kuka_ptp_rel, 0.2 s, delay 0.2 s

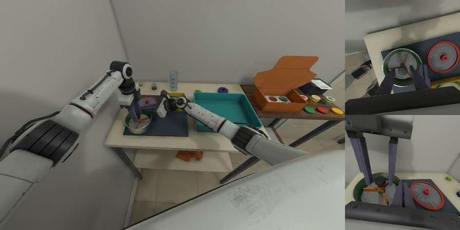R joints 39 20 -44 68 -93 35 -54, 653 -15 62, 52 75 -41, 82 -57 0, 3. L joints 71 -7 -56 38 50 -95 -79, 593 22 80, 0 0 -100, 90 -44 0, 50. Torso joints 387. Camera 144 -25 553, 62 -21 -75, -32 -95 0

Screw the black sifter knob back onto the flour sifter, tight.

R: GRIP(0.5)
L: PTP_REL {A1 -0.07, A2 0.04, A3 0.16, A4 0.12, A5 -0.17, A6 -0.07, A7 1.49}
L: GRIP(14.2)
